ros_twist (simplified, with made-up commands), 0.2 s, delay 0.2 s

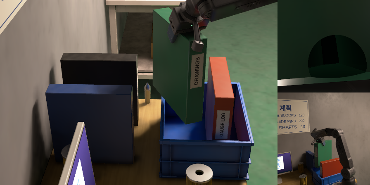R 434 156 440, 40 -39 -83, 71 70 1, 56. Camera 39 1328 1004, 35 -77 -53, -91 -41 -2

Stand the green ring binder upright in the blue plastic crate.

twist: {linear: {x: -0.041, y: -0.049, z: -0.158}, angular: {x: 0.02, y: 0.01, z: -0.69}}
gripper: {position: 0.046}
